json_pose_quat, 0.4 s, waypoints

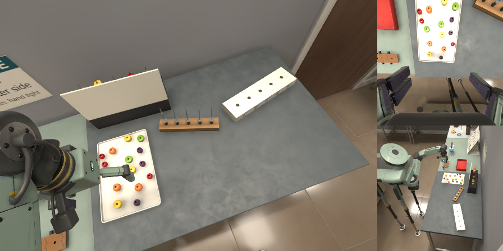R 536 299 1078, 0 0 -100, 0 -100 0, 120. Base. Camera 391 107 1486, 48 -8 -88, -33 -94 -10
{"arm": {"position": [0.536, 0.299, 1.078], "rotation": [0.000, 1.000, 0.000, 0.000], "gripper": 0.120}, "base": [0.000, 0.000, 0.000]}

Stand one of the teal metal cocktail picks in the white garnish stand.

{"base": [0.010, -0.022, 0.011]}
